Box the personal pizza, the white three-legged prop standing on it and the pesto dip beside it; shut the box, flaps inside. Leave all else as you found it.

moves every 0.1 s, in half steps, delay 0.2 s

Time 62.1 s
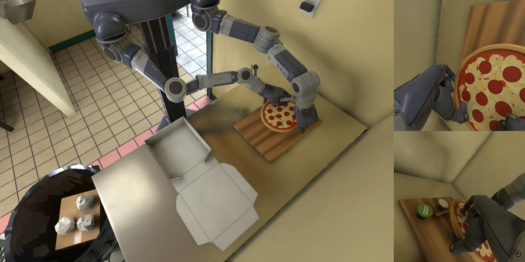C560 R591675389540591485585458469033t516513609i515580610m506544574r490540566l479539559e471640384 L608675364531584546484457589033t515486610i515420611m506457574r490460566l478461559e572623439

Li501503499
hold
hold
Rt500501500 Li500502499
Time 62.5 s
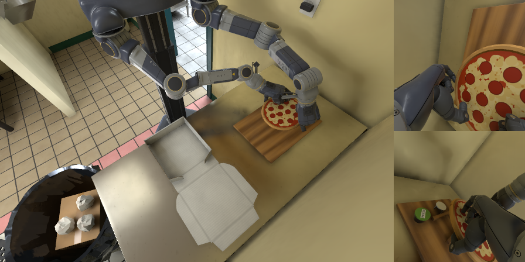C560 R591673389540591485585458469033t516513609i515580610m506544574r490540566l479539559e471636385 L608672364531584545484457589033t515486610i515421611m506457574r490460566l478461559e571619439

hold
B500495502
Li500501499 B502484507
Li500498501 B504469513
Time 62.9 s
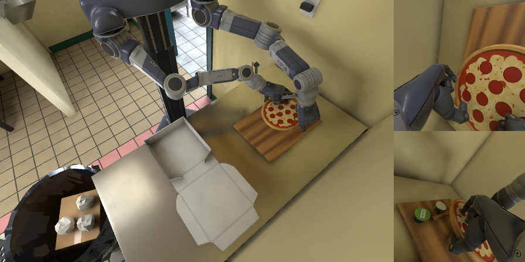C560 R591673389540591485585458469033t517513609i515581611m506544574r490540566l479539559e471636384 L608672364531584546484457589033t515486610i515421610m506457574r490460566l478461559e572619439

Li500497501 B505457518
Rt499500500 B506448521
B507444523
B507443524
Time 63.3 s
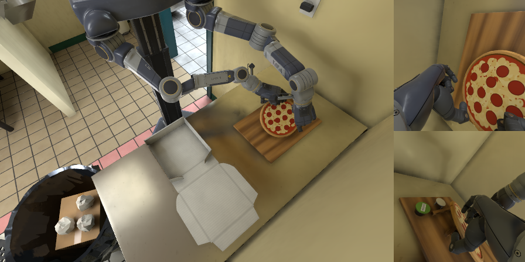C560 R586673388540591486586458471033t517514609i515580611m506544574r490540566l479539559e463636378 L604673364529584546482458589033t515486610i516421610m506457574r490460566l478461559e562619436

Rt499499500 B506447522
B505455519
B504466515
B503478509
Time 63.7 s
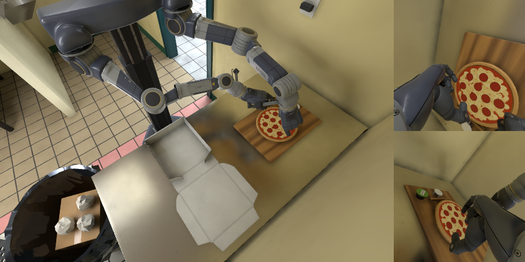C560 R568672381541591490588458478033t516514609i515580611m506544574r490540566l479539559e450636365 L588672359526583549475457587033t515486610i516420610m506457574r490460566l478461559e544619430

hold
hold
hold
hold
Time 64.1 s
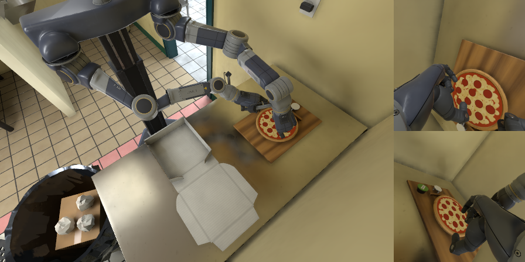C560 R561672379542591491588457481034t515513609i515580611m506544574r490540566l479539559e444636359 L582672356525583549472457586033t515486610i516420610m506457574r490460566l478461559e536619426

hold
hold
hold
hold
